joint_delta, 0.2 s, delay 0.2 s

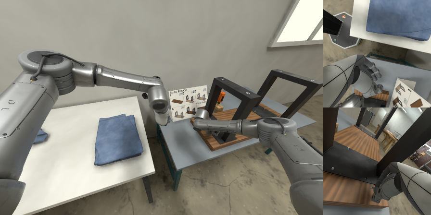R joints 60 48 -87 82 55 -96 150, 660 -404 752, -1 -6 -100, -10 -99 6, 0, tips 19 44 122, 19 58 124, 7 48 69, -11 46 61. L joints 100 36 -94 97 -99 56 61, 629 -46 994, 79 -39 -47, 43 -19 88, 18, tips 16 -33 134, 26 -68 135, 7 -68 135, -11 -44 72. Torso joints 710. Base. Head -2 37. Camera 144 -5 1422, 79 -3 -61, -4 -100 0

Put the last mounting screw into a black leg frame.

R501552477591423572416500t501506497i501494497m500500500r500500499 L484482496492470479502500t500500500i500499500m500499500r500500500 B500500500
